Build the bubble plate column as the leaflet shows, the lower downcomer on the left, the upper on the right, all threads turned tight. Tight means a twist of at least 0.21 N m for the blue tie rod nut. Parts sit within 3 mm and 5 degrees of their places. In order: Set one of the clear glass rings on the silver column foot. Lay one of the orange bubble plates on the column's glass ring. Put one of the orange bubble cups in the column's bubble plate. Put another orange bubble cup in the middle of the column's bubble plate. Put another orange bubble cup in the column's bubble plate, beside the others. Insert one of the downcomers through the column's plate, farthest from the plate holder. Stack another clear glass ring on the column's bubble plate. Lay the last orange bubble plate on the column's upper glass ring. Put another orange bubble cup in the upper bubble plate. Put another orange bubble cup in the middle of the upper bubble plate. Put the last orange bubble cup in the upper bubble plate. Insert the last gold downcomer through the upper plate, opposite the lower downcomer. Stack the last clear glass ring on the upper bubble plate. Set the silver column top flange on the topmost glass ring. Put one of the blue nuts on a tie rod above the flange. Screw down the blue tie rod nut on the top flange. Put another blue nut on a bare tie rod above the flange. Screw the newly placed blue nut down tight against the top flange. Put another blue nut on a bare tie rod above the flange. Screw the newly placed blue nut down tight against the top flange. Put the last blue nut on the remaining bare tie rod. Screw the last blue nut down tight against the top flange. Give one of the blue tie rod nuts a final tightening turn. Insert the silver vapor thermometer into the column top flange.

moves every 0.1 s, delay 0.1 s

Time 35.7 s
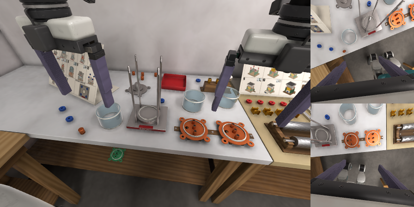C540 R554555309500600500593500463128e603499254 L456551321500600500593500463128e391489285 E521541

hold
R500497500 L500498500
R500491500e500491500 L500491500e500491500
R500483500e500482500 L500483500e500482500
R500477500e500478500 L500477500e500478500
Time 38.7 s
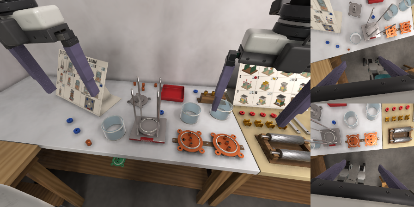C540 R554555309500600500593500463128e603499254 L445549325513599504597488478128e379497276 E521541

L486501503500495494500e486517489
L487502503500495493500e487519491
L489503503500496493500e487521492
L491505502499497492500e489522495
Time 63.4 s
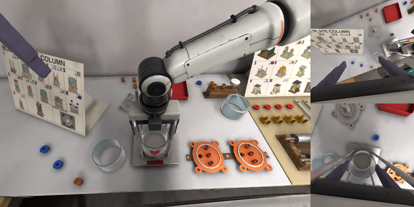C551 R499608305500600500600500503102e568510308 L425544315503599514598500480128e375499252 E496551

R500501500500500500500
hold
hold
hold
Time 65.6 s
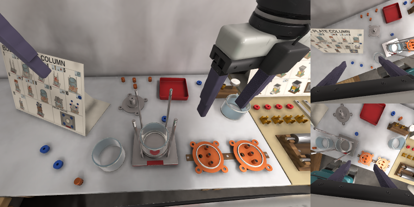C551 R543564300499600500595501533090e615504280 L425544315503599514598500480128e375499252 E496551

R542536496500471499500
R541536496500469499500
R540535496500468499500
R540535496500467499500
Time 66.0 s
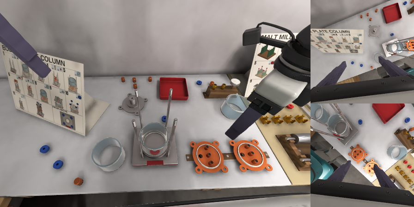C551 R561580298500600500570501572090e629520267 L425544315503599514598500480128e375499252 E496551

R541535495500468500500
R541536495501469500500
R540537496501470499500
R538538497500472499500
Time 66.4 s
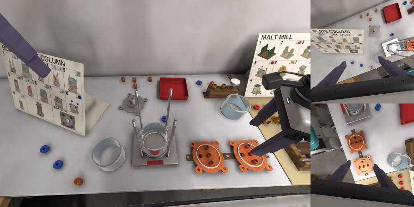C551 R579597296499600500529500596090e636533247 L425544315503599514598500480128e375499252 E496551

R530540497500476499500
R520541498501481499500
R511533499501487500500
R504523500500493500500
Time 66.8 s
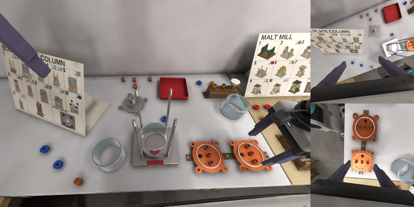C551 R589614295500600500500500600090e637536238 L425544315503599514598500480128e375499252 E496551

R500512500
hold
R500500500501500500500
hold
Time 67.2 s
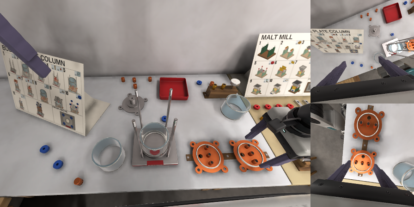C551 R589617295500600500497500600090e637536239 L425544315503599514598500480128e375499252 E496551

hold
R501508500
R502516500
R501517500
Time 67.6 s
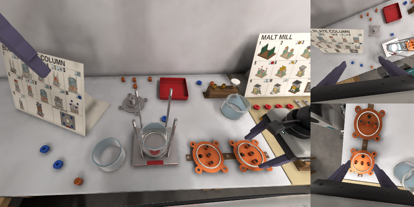C551 R590620295500600500497500600090e637536239 L425544315503599514598500480128e375499252 E496551

R500514500
R500508500
R500503500
hold
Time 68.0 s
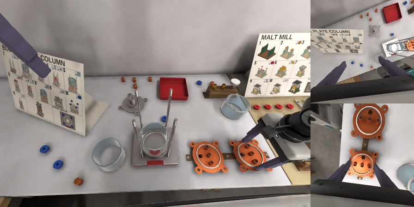C551 R590624295500600500497500600090e637536240 L425544315503599514598500480128e375499252 E496551

R500500500500500500470
hold
hold
hold
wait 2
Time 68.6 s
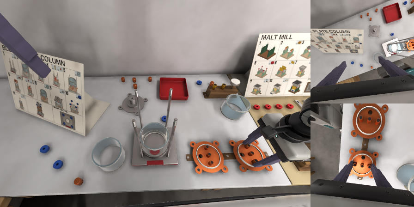C551 R590624295500600500497500600069e637536240 L425544315503599514598500480128e375499252 E496551

hold
hold
R500488500
R498474501
R492460502
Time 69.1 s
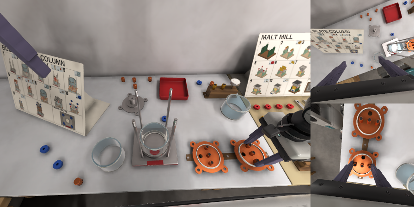C551 R589619295500600500497500600069e637536239 L425544315503599514598500480128e375499252 E496551

R484452501
R472451503
R463454504
R458455505e489476546
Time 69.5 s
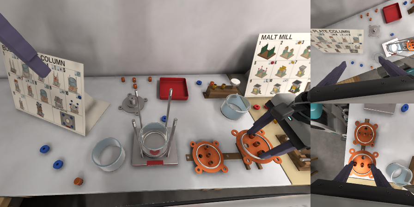C551 R578598296500600500498500600069e636533249 L425544315503599514598500480128e375499252 E496551

R457456505e484468548
R457456505e480465545
R457457504
R457457505
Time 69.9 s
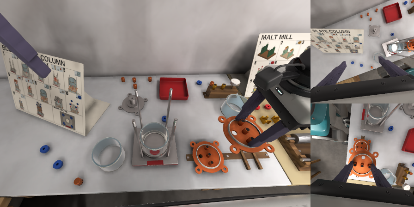C551 R559579298501600500497500600069e628518269 L425544315503599514598500480128e375499252 E496551

R457457505
R456456505
R456457505500499500500e462463525
R453461505e458465522
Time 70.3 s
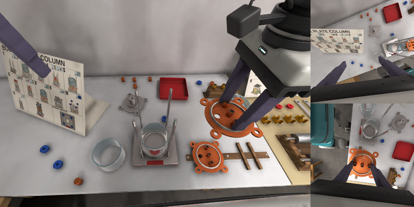C551 R540560300501600499497501600069e612503283 L425544315503599514598500480128e375499252 E496551

R450466506e455470520
R447473506e452474519
R444480506e449478517
R446486505e450483513
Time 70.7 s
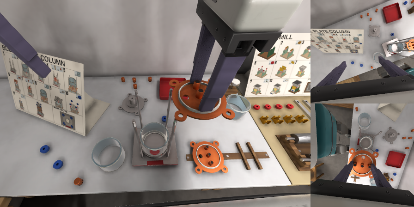C551 R517548303501600499497501600069e590491292 L425544315503599514598500480128e375499252 E496551

R451491505e455489510
R463501504e468496508
R476512503e481502507
R489519503e492506506
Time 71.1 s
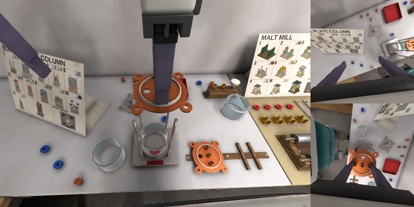C551 R500549304501600500496500600069e574488296 L425544315503599514598500480128e375499252 E496551

R496519502e499507505
R499511500e501505503
Re502501501
hold
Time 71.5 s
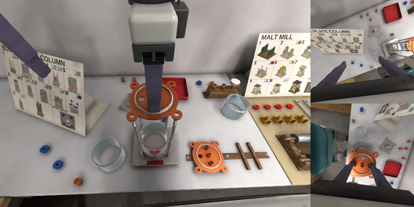C551 R499554305500600500497500600069e573490297 L425544315503599514598500480128e375499252 E496551

hold
R500506500
R500511500
R501512500
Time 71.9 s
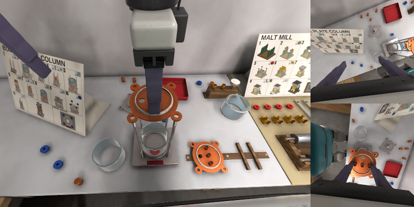C551 R499557305501600500497500600069e574491298 L425544315503599514598500480128e375499252 E496551

R501509500
R500505500
hold
hold
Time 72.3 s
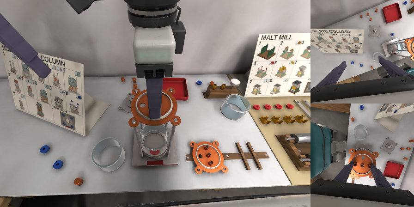C551 R499560305501600500497500600069e574493299 L425544315503599514598500480128e375499252 E496551

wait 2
R500511500
R500524500e501508504
R501533500e501511506
R500536500e500513508
